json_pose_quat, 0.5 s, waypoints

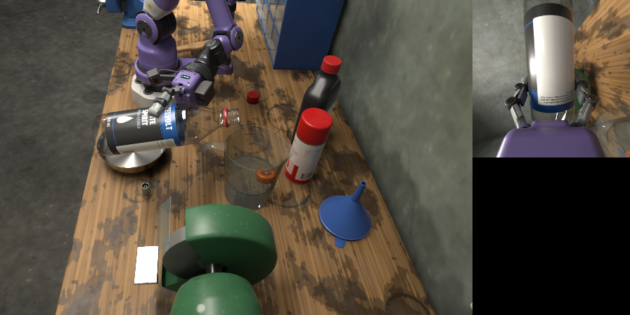R 336 26 191, 85 -49 -19, -10 21 -97, 68. Camera 801 68 621, -67 14 -73, 10 99 10
{"arm": {"position": [0.336, 0.026, 0.191], "rotation": [0.354, -0.341, 0.693, -0.527], "gripper": 0.068}}

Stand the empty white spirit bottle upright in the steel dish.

{"arm": {"position": [0.308, -0.015, 0.192], "rotation": [0.404, -0.076, 0.794, -0.447], "gripper": 0.062}}
